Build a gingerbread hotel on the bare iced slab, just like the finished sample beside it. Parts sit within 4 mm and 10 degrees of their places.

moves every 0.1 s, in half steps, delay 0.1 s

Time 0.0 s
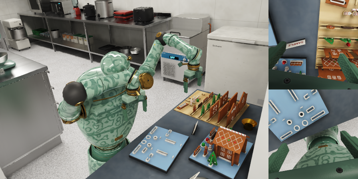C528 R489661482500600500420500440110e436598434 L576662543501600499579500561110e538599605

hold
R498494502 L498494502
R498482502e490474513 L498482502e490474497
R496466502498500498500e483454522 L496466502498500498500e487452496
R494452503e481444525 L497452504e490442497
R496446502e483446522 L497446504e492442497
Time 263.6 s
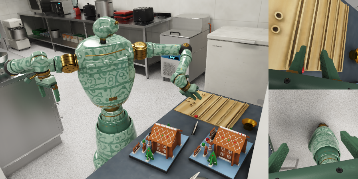C528 R377641507500600500416500554110e317605543 L590691560564576512563458434031e578626618

L510506488514534488500
L509508486514534488500
L506506486513534491500
L503506485513534491500
L501506484513534491500e500496496
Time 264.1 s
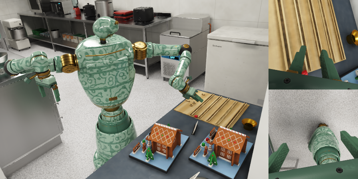C528 R377641507500600500416500554110e317605543 L593693556573569500534463413031e578627619

L498506483515534490500e501498497
L497504481515534490500
L495506482513534491500
L493506483512534489500
L489506483512534489500
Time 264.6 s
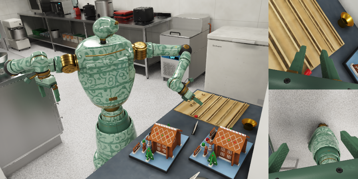C528 R377641507500600500416500554110e317605543 L592695551576563485501475403031e578627618

L485506483513534491500
L483508484515534490500
L481510485515534490500
L477516487513534491500
L477522490513532491500
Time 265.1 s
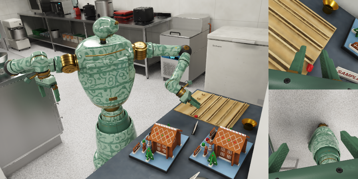C528 R377641507500600500416500554110e317605543 L588697547575558469468490406031e578628619

L479532495510524493500
L486536498507516496500
L493522499504508498500
L497508499
hold
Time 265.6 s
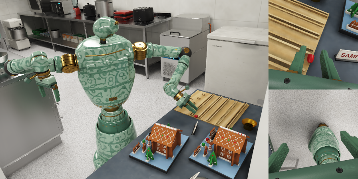C528 R377641507500600500416500554110e317605543 L584704545571557459450500413031e578631617

hold
L501512502
L501524502499502498500
L500532500
L500534500e497510477
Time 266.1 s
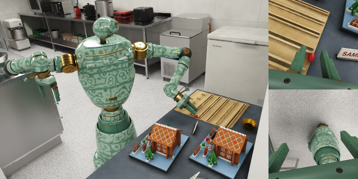C528 R377641507500600500416500554110e317605543 L584707545571557459450500413031e577632616

L498528501
L498520501
hold
L500502500
hold
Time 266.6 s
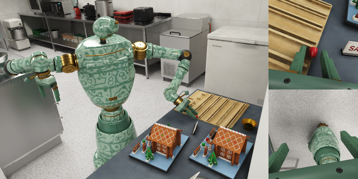C528 R377641507500600500416500554110e317605543 L584714545571557458449500414031e577635612

L500498500500500500496
hold
L500498500500500500496
hold
L501500502500500500496
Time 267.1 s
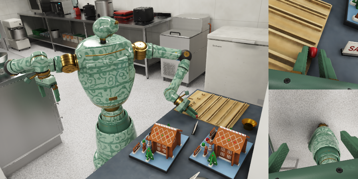C528 R377641507500600500416500554110e317605543 L584714545571557458449500414023e577635612

hold
L498500501500500500496
hold
L500498500500500500496
hold
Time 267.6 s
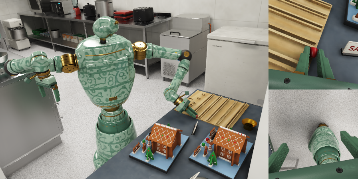C528 R377641507500600500416500554110e317605543 L584714545571557458449500414016e577635612

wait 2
L498484501
L501468502501500502500
L508458503506500508500
L513458504513502516500
L512470510517502525500
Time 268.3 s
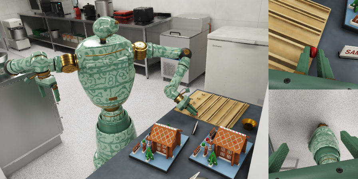C528 R377641507500600500416500554110e317605543 L585708545570559459449500414016e577631616

L505484513520504530500
L499492516522504529500
L494496519522504529500
L489498522522504529500
L484500526522502529500
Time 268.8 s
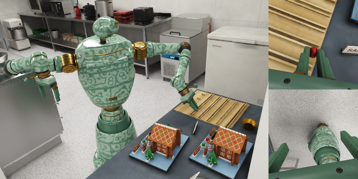C528 R377641507500600500416500554110e317605543 L586704549551581471446503416016e578625626

L481500528522502529500
L479498529523504531500
L477498530523504531500
L478498532522502529500
L476498533522502529500
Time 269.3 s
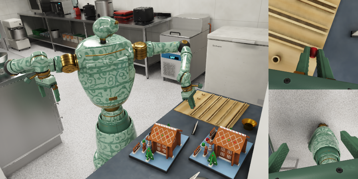C528 R377641507500600500416500554110e317605543 L581703556525596488443504418016e577623629

L475496533523504531500
L475494535523504531500
L475494535522502529500
L475494535522502529500
L477494534523504531500
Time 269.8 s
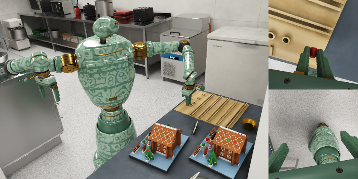C528 R377641507500600500416500554110e317605543 L574702565497600508439504421016e577622629

L481496532523504531500
L483498532522504529500
L485502532522504529500
L490504532522502529500
L497510529522502529500
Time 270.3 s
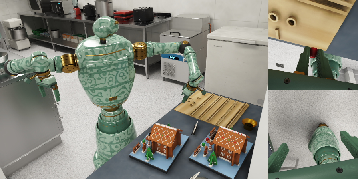C528 R377641507500600500416500554110e317605543 L569702574471591528435502424016e578623625

L504518525519504528500
L507528519516504521500e501512454
L508534512511502512500
L505522504
hold
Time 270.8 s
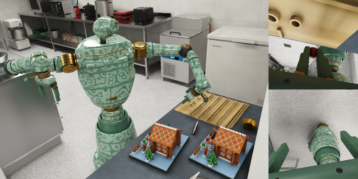C528 R377641507500600500416500554110e317605543 L570708579453577543433500426016e578626615

hold
hold
L500500500
L500504500
L501506502501500502500
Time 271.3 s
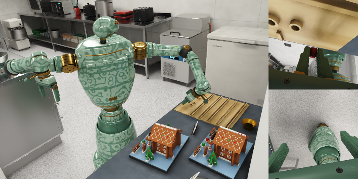C528 R377641507500600500416500554110e317605543 L570709580453577543433500426016e578627614

L503508501
L503510501
L500510500
L500508500
L500508500
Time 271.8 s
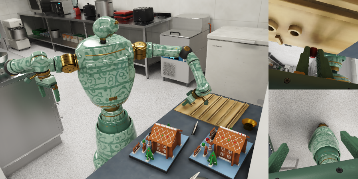C528 R377641507500600500416500554110e317605543 L570712580452576543433500426016e578628613

L500510500
L498510501
L498508501
L501508502
L501508502
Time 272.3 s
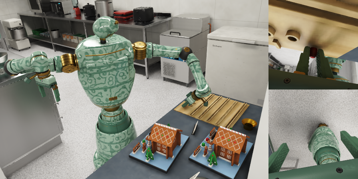C528 R377641507500600500416500554110e317605543 L570714580452576543433500426016e578629611

hold
L500500500
hold
hold
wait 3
L501500502500500500511
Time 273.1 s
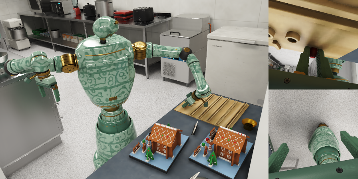C528 R377641507500600500416500554110e317605543 L570715580452576543433500426016e578630611

hold
hold
hold
L500490500
L500466500
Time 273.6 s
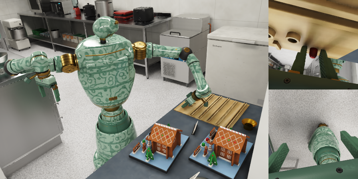C528 R377641507500600500416500554110e317605543 L570715580452576543433500426027e578630611

L498448501501496497500
L494446505506484490500
L492456511512474485500
L493468513516470483500
L492480511516470483500
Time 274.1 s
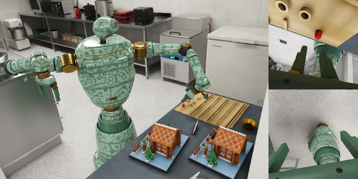C528 R377641507500600500416500554110e317605543 L569703581453578541444510418027e578625619

L494488510514470484500
L494492510513470482503
L497494511513470482500
L497496511513470482500
L496498509513470482500
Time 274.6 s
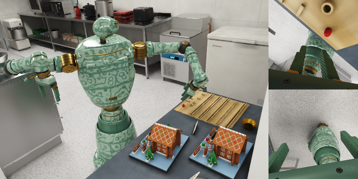C528 R377641507500600500416500554110e317605543 L568700584455581538470527408030e578623625

L497498508511470483500
L498498510511468483500
L498498510511468483503
L499498507511468483500
L499498507510468481500
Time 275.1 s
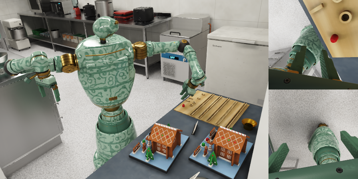C528 R377641507500600500416500554110e317605543 L567700586458584534507540409030e577622631

L499498507510468481500
L502498508511468483500
L501498506510468484500
L503498505509468482500
L503496505509468482500
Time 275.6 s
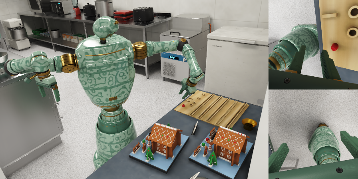C528 R377641507500600500416500554110e317605543 L568700588462587531537545419033e576621636

L503496505509468482500
L502498504507468483500
L504498503507468483500
L505498504507466483500
L504498503505466484500
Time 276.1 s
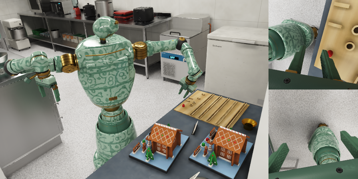C528 R377641507500600500416500554110e317605543 L569699589469591526569541441033e575621640

L504498503505466484500e495504516
L505498502505466484500
L504498500505468484500
L504498500505468484500
L504498500503466485500
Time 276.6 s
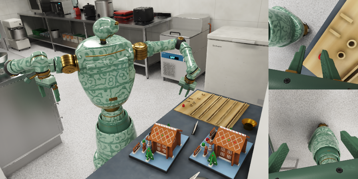C528 R377641507500600500416500554110e317606543 L570698589476595522590530468033e573620644

L506498499502466486500
L505498497502466486500
L505496497501464484500e497504513
L504496495501464484500
L502498495499466485500
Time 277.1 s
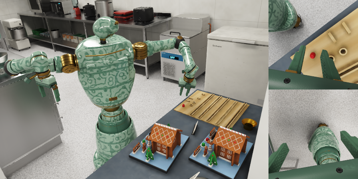C528 R377641507500600500416500554110e317605543 L572698588483597516599517500033e572620647

L502500495500466487500
L503498492498464488500
L503498492498464488500
L500500491496464488500
L499502489496464488500
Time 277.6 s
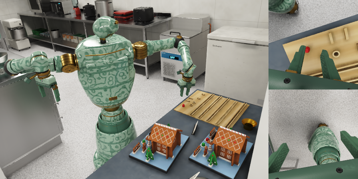C528 R377641507500600500416500554110e317605543 L572698586491599511594505533033e571619649

L498506488496464488500
L495508487494464489500
L494512485493466490500e500506504
L493518486491464491500
L492524484492468493500
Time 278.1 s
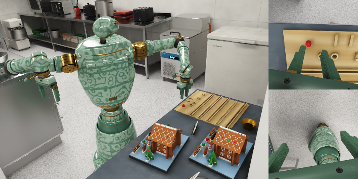C528 R377641507500600500416500554110e317605543 L571700583498600504578499562033e571620648

L494530488494476497500
L495528494496484497500
L496516497
hold
hold
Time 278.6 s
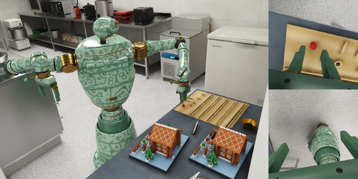C528 R377641507500600500416500554110e317605543 L570706580501600500567499575033e572620646

L501510502498500501500
L503522501
L503528501499500503500
L502528499
L500522500
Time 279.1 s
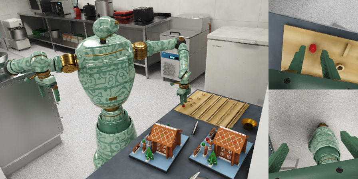C528 R377641507500600500416500554110e317605543 L570711580500600499567501575033e573621644

L498514501
L500508500
L500502500
hold
L498498501500500500497
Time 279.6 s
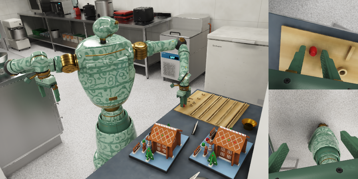C528 R377641507500600500416500554110e317605543 L570714580500600499567501574033e574621642

hold
L500500500500500500497
hold
L501500502500500500497
hold
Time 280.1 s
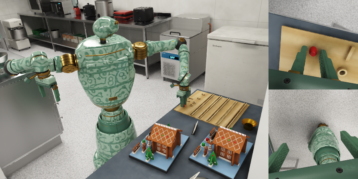C528 R377641507500600500416500554110e317605543 L570714580500600499567501574024e574621642

L500498500500500500497
hold
L500498500500500500497
hold
L500500500500500500497
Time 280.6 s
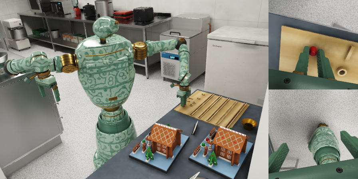C528 R377641507500600500416500554110e317605543 L570714580500600499567501574018e574621642

hold
L498500501500500500497
hold
L501500502500500500497
hold
L500500500
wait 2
L500484500
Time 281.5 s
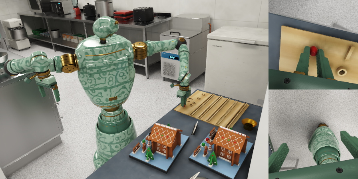C528 R377641507500600500416500554110e317605543 L570714580500600499567501574016e574621642

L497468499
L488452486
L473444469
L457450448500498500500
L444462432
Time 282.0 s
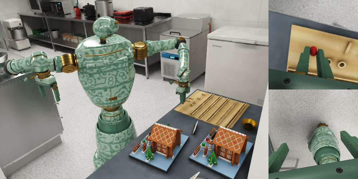C528 R377641507500600500416500554110e317605543 L567705577500600499567501574016e573620643

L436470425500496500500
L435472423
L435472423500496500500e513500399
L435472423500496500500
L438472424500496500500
